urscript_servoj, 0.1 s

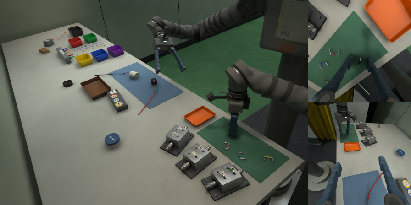R joints 6 58 15 105 134 -100 142, 487 -376 161, 37 70 -61, 93 -26 27, 124. L joints 57 8 -62 89 108 -139 -121, 508 -18 18, 0 0 -100, -87 -49 0, 43. Camera 1127 309 667, -48 -64 -59, -74 66 -11
servoj([0.0978, 1.0046, 0.2600, 1.8392, 2.3329, -1.7398, 2.4783]) # right
rq_move(0) # right
servoj([1.0021, 0.1432, -1.0870, 1.5472, 1.8911, -2.4233, -2.1158]) # left
rq_move(166) # left

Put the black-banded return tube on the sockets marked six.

servoj([1.0005, 0.1453, -1.0867, 1.5523, 1.8858, -2.4191, -2.1043]) # left
rq_move(167) # left
